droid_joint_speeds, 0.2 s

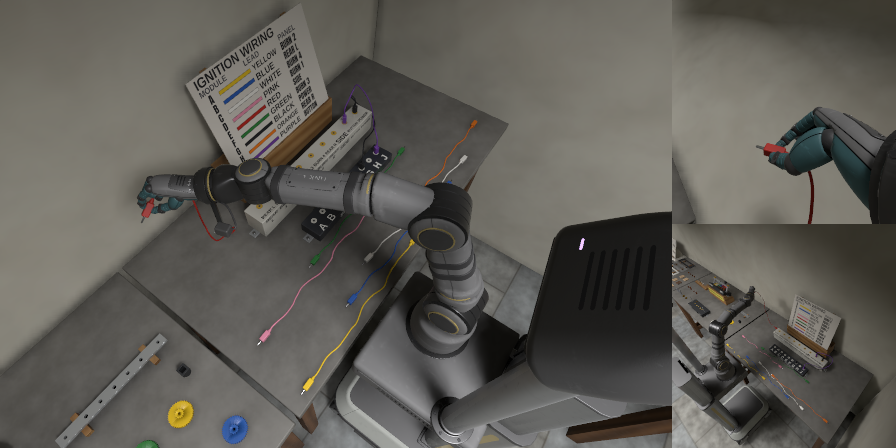R joints 0 13 19 89 -91 -15 87, 604 245 1254, 53 42 -73, 63 38 68, 2, tips 13 29 104, 13 49 105, 6 38 52. Torso joints 579. Base. Camera 86 381 1873, 30 -43 -85, -81 -59 1

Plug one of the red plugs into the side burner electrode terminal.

[0.25, -0.87, -0.15, 0.89, 0.03, -0.38, -0.01, 1.00, 0.000, 0.000, 0.000, 0.000, 0.000, 0.000, 0.000, 0.000, 0.000, 0.000, 0.000, 0.000, 0.00]
